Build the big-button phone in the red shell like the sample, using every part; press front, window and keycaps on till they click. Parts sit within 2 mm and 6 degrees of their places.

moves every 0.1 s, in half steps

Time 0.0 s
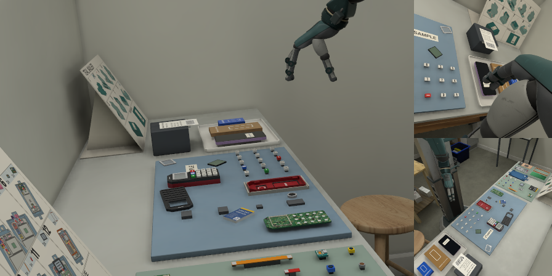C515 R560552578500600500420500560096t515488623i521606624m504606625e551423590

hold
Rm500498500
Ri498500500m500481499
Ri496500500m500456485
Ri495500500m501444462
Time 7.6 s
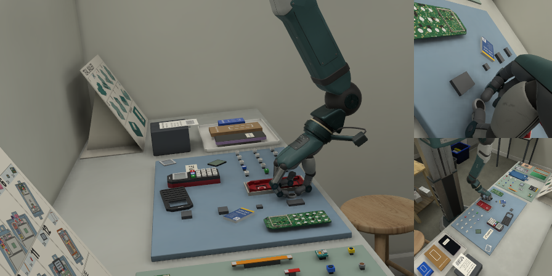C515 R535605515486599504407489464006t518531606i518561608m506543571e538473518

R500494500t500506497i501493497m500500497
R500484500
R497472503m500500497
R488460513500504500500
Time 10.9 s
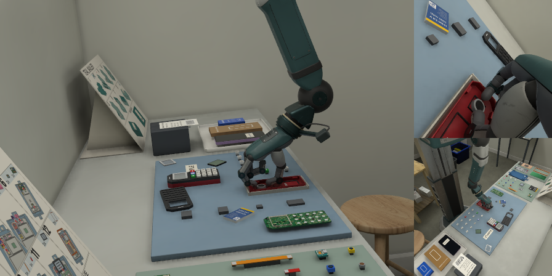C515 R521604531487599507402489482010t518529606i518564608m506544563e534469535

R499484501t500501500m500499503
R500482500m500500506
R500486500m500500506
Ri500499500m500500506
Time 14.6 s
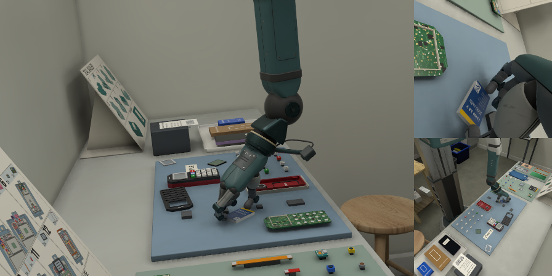C515 R505605496481596521426500433033t515513610i516577609m506544574e539465509

Ri500500499
Rt500504500i500498500m500500499
Rm500500497
R497506497500498503500t501505499i501497499
R497506494502494504500m500500497
R494506489506490505500t501506498
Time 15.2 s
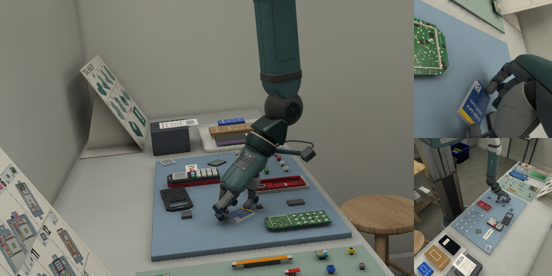C515 R505605496480596522427500432032t515513609i516577608m506544572e539466509

R491506483506486508500i500497499
R488506481509482511500
R488506481510480512500
R488506481510480512500
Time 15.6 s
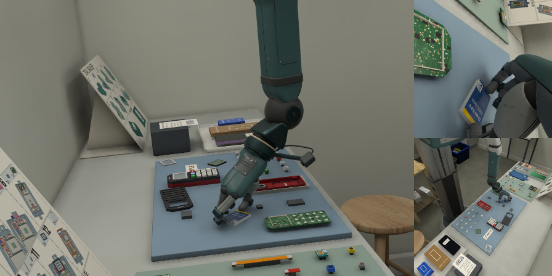C515 R502605493470592525436500423031t515514608i516577607m506544571e540468507

R488506481509482514500
R489506482509482514500
R489506482509482514500
R489506482508482515500
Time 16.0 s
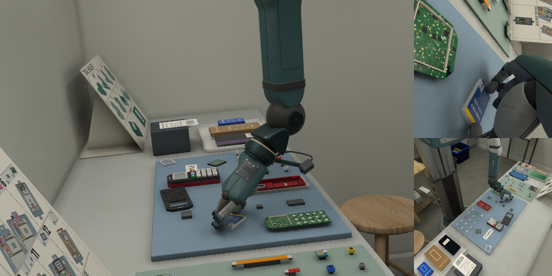C515 R500605489458587526448500415031t514515608i516577607m506544571e542470505

R491506483508484515500
R492506488506486514500
R494506489505490510500
R495506493502494507500
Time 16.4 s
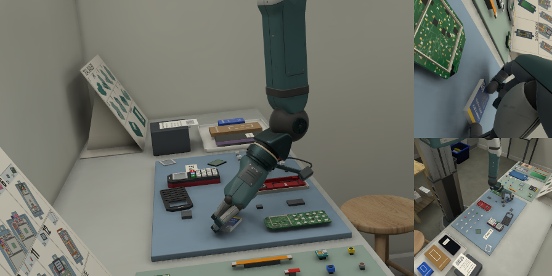C515 R498605487447581526456500410031t514515608i516577607m506544571e543472504

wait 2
Rt501503500i500497500m500500499
Rt500501500i500499500m500500499
Rt500499501i500501500m500500501
Rt499497504i499503503m500500501
R497504497
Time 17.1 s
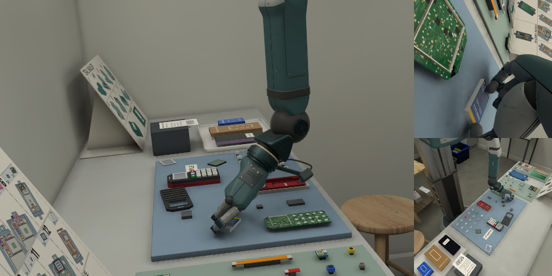C515 R498605486445580526457500410032t514514608i516579608m506544571e543473504

hold
hold
R499498499t501497503
R499488499i500500501
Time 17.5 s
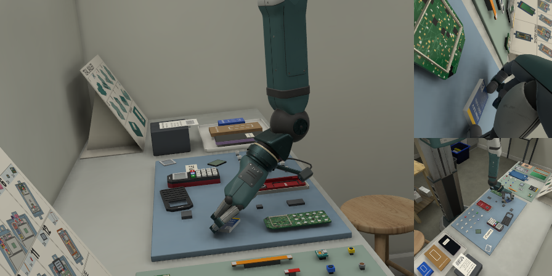C515 R498604486446580526457500410034t513513611i515580610m506544571e543472504

R499480499t501497502
R501478499t501500499i500501501m500500501
R503486500t501501498i500501501m500500502
R500494500m500500503
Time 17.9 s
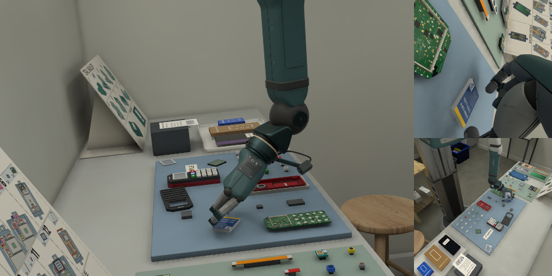C515 R498601486445580526457500410036t514511612i515581611m506544571e542468503

hold
Rt500501500
Rt501506496i501495496
R500500500497504497500t501505496
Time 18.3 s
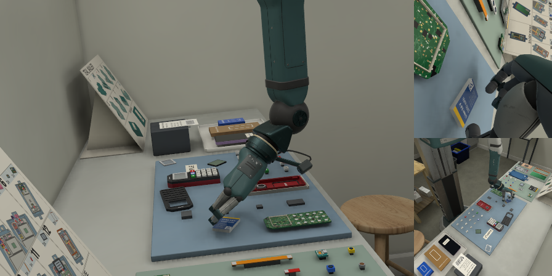C515 R498600486446580526457499410031t515515609i516579609m506544574e542468503

R500500500491508495500t501504496
R499500499484516494500t500499500i500501500
R500498500477522490500t500504499i500497499m500500499
R499498501471528487500t500501500i500499500m500500501
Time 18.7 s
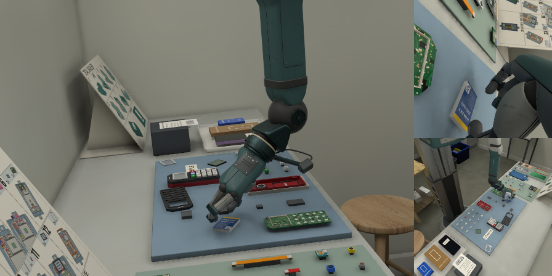C515 R498600486453585522447492416028t516517607i516577608m506544574e542468504

R499498501467532486500
R500498500467532486500m500500501
R500498500467532486500
R499498501467532486500
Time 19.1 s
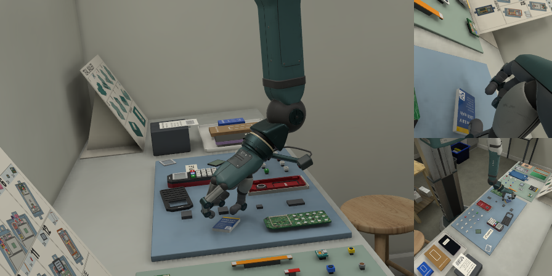C515 R498600485467594507425478438026t516518607i516575608m506544575e541468506

R500500503467532486500
R501500501467532486500
R501500501467532486500
R500500503467532486500
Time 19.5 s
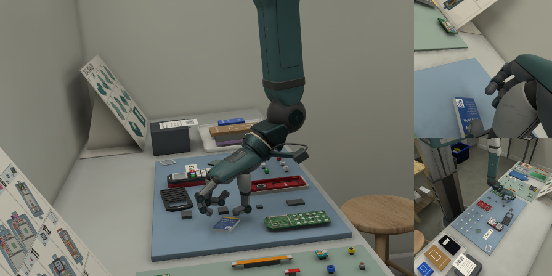C515 R499600485476597491412475461026t516518607i516575608m506544575e541469507

R500500503465532487500
R500500503465530487500
R501502501465530487500
R501502501465530487500
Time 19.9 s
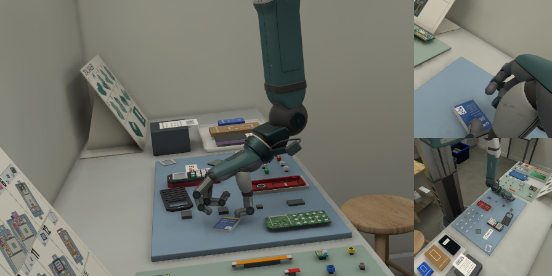C515 R499600484481593468403478493026t516518607i516575608m506544575e541471509

R503502503464532486500
R503502503464530486500
R503502503465530487500
R500502503467528489500
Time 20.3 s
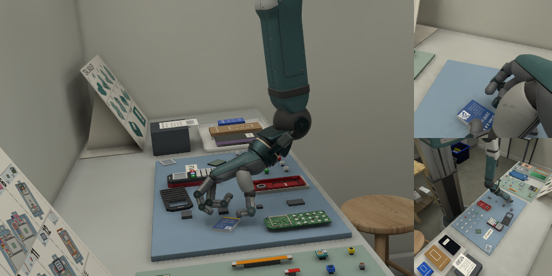C515 R500600484480583448403490520026t516518607i516575608m506544575e541473510

R501502501471524490500
R501502501480516492500
R501500501488510495500
hold
